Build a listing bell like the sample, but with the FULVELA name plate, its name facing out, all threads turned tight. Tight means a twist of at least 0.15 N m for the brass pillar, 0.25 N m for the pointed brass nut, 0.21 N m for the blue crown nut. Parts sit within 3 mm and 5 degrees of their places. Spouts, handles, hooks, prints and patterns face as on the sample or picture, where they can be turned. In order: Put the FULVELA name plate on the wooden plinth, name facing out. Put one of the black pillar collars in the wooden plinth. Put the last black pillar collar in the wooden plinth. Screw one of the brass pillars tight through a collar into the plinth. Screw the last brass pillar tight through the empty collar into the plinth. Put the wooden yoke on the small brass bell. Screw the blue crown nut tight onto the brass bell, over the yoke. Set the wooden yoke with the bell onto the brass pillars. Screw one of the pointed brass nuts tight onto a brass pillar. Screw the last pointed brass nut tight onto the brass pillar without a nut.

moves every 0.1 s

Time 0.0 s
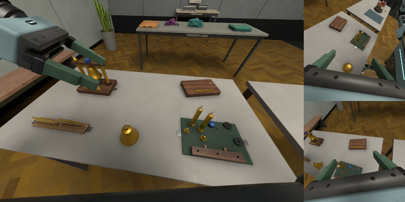C547 R606512311470566569593505536110e653535234 L476527304574566514526491404110e389549274

hold
R500497500 L500497500
R500490499e500491499 L500490499e500490499
R500481498501500500500e500483498 L500481499501500500500e500481497
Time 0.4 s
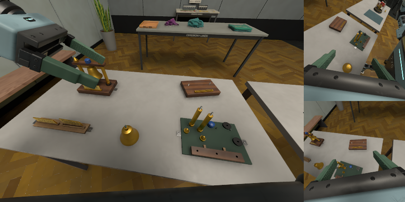C547 R606511311470566569593505536110e653536234 L476526305574566514526491404110e389550275

R500474498e500475496 L500474499e500474497
R500475499e500472494 L500475499e501475498
R500477500e500474494 L500478500e501478497
R500480500500500500500e500477494 L500479500e501478495
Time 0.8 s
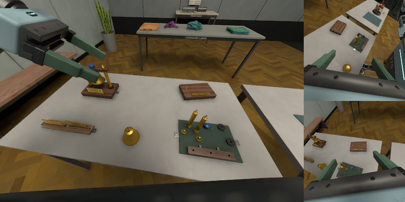C547 R606510314470565570593504536110e653534236 L476526308574566514526491404110e389549278

R500478500e500476494 L500479500e500477494
R500480500e500475493 L500480500e500477493
R500482501e500476493 L500483501e499479492
R500491502499500500500e500484496 L500491502e498484490
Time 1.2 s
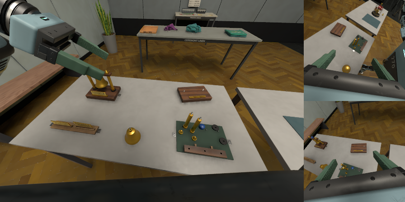C547 R605513320470565570593504536110e653534238 L475528313574565514526492404110e389550280

R500499503499500500500 L500499502499500500500e499494493
L500502502
R500502501 L500502501
hold
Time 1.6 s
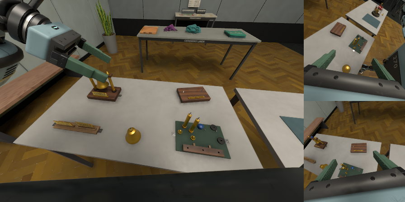C547 R605516322470566569593505536110e653535239 L475532315574566513526490404110e388551279

hold
L494504500500501501460
L488512501501502501460
L479523503501503502460
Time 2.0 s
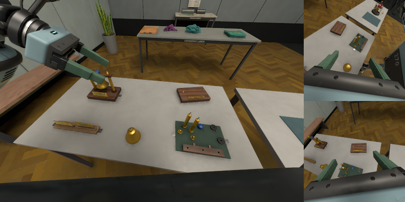C547 R605516322470566569593505536110e653535239 L471535315574566512524492403086e387552278

L471531504501504503460
L464538504502506504460
L461542504502507504466
L460543505502507504500
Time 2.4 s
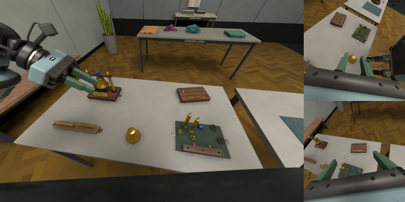C547 R605516322470566569593505536110e653535239 L456552317571570507515495401030e379560266

L460543505502506504500
L459543505502506504500
L459543506501507504500
L460543506501507504500
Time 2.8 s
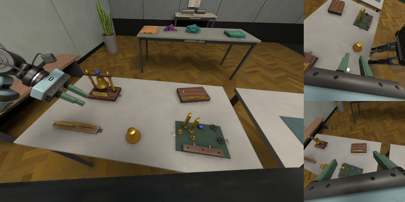C547 R605516322470566569593505536110e653535239 L438571319568574501505497400030e374565255

L460544506502507504500
L460544505502507504500
L459543505501507504500
L460544505501507504500
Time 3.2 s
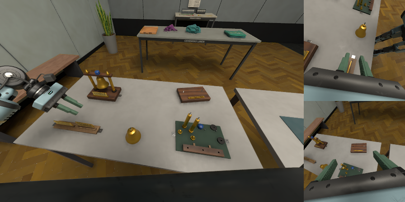C547 R605516322470566569593505536110e653535239 L422588320564577496496499400030e372567249

L462544505502507504500
L467543505502506503500
L473539504501505503500
L485530502501504502500
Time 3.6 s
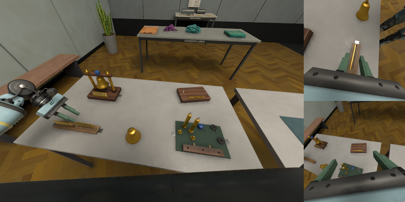C547 R605516322470566569593505536110e653535239 L406609321560579491486500401030e374570249

R500500500 L495520501
L499511500500501501500
hold
hold
hold
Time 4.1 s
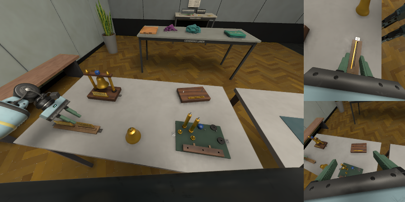C547 R605516322470566569593505536110e653535239 L406613322559580490484500401030e374572250

hold
L503507500
L505515499500500501500
L507520498
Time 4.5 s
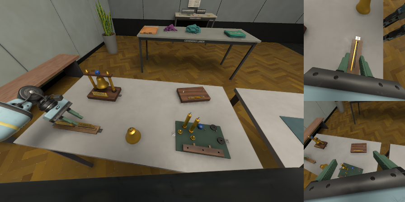C547 R605516322470566569593505536110e653535239 L407617321559580490484499401030e375573249

L508519499
L509517498
L508514499
L504508499
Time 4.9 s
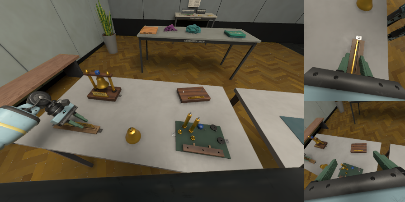C547 R605516322470566569593505536110e653535239 L411624321559580490484500401030e376576249

L501503500
hold
L500500500500500500470
hold
hold
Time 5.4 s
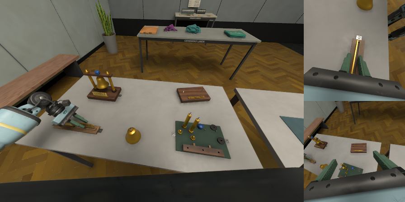C547 R605516322470566569593505536110e653535239 L411624321559580490484500401014e376576249

hold
hold
hold
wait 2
L500493500
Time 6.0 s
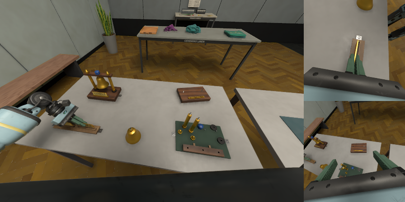C547 R605516322470566569593505536110e653535239 L411624321559580490484500401003e376576249

L500484498
L503473491
L507466482
L509469472
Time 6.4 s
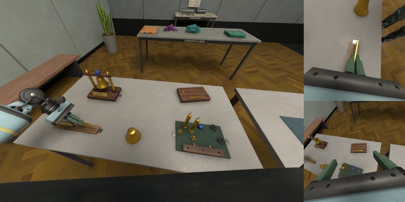C547 R605516322470566569593505536110e653534239 L412614317558581491484500401003e373572245

L511477466
L510486471
L507492481
L504497491
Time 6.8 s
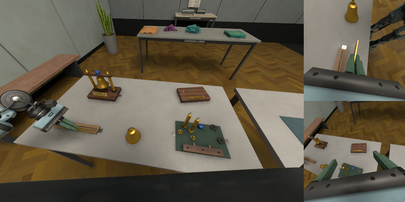C547 R605516322470566569593505536110e653535239 L416607305559580491484500401003e367565235

L501499497
hold
hold
B501499499
B506495494
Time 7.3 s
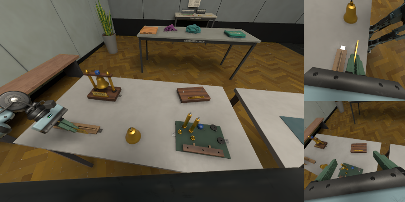C547 R605516322470566569593505536110e653535239 L417607304559580491484500401003e367565234

B516488484
B526480474
B534473466
B538469462
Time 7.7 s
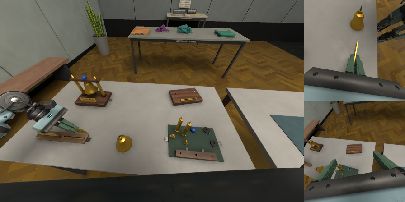C547 R605516322470566569593504536110e655535240 L417607304559580491484500401003e369565239

B538469461
B534473465
B526479473
B516488484
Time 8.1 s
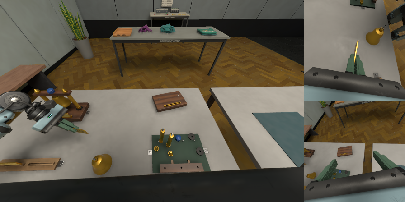C547 R605516322470566569593505536110e652535238 L417607304559580490484499401003e366565233

hold
hold
hold
L500499500
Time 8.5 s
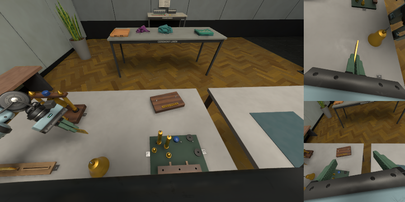C547 R605516322470566569593504536110e653535239 L417607304559580491484500401003e367565234

hold
hold
hold
hold
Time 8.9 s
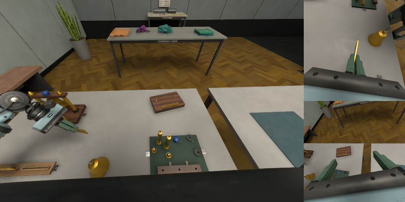C547 R605516322470566569593505536110e653535239 L417607304559580491484500401003e367565234

hold
hold
L509500504500499500500
L519500508500498500500
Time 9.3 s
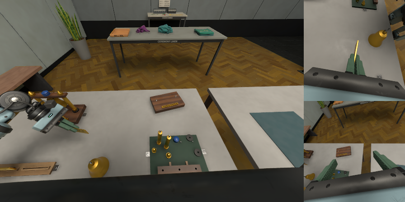C547 R605516322470566569593505536110e653535239 L418607305559580491485500401003e367566235

L532500513500497501500
L543499518500495502500
L552499522500494501500
L556500524500493501500
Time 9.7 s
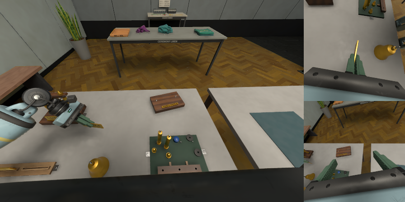C547 R605516322470566569593504536110e653534239 L436607313558582495492499400003e374574246

L558500524500493501500
L558500524500493501500
L558500524500493501500
L558499524500493501500
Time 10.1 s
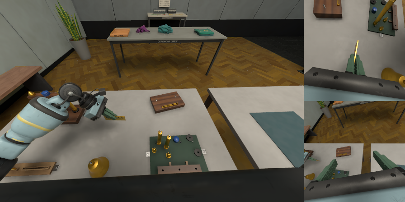C547 R605516322470566569593504536110e653534239 L461607324556583500502499400003e388581262

L558499524500493501500
L558500524500493501500
L557500524500493501500
L557500525501493501500
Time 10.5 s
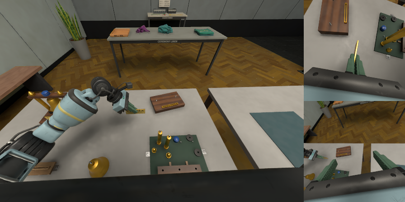C547 R605516322470566569593504536110e653534239 L486607335554584506512499401003e406583278

L558500525501493501500
L557500525500493501500
L557501525500493500500e555494519
L556503524501493500500
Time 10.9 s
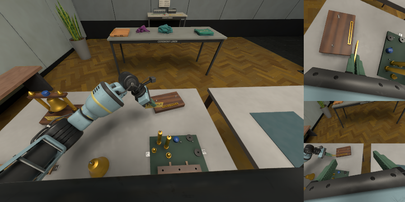C547 R605516322470566569593504536110e653534239 L512607347552585511522500402003e429581289

L553507522501494500500
L546510520500495500500
L531513514500496500500
L517514507
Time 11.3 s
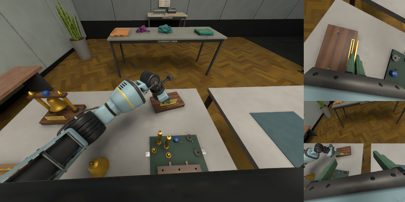C547 R605516322470566569593505536110e652534239 L531611355550585516529500404003e449576293

L506509503
L501503501
hold
hold
hold
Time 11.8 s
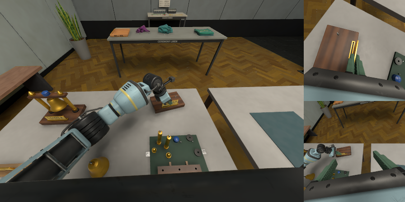C547 R605516322470566569593505536110e653535239 L533613356550585516530501405003e451576293

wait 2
L499500501
L498501503
L497501504
L497501504
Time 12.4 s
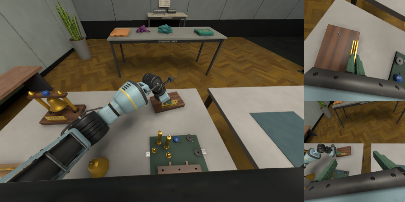C547 R605516322470566569593505536110e653535239 L532613357550585516530500404003e451576293

L497501504
L498502503
L500503501500500501500
L502504500
